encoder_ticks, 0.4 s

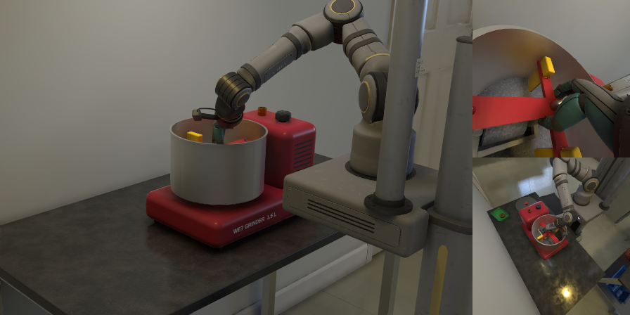R joints 36 60 72 123 75 -80 -50, 452 99 180, 3 4 -100, 76 -65 0, 32, tips 12 19 104, 19 63 105, 5 64 104. Torso joints 587. Base. Camera -679 1227 731, 65 -69 -33, -72 -70 4
2463,2730,2872,3448,2898,1142,1484,32,12,19,104,19,63,105,5,64,104,587,0,0,2048

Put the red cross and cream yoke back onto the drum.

2461,2733,2866,3447,2894,1143,1487,17,16,48,93,18,43,101,5,56,102,587,0,0,2048
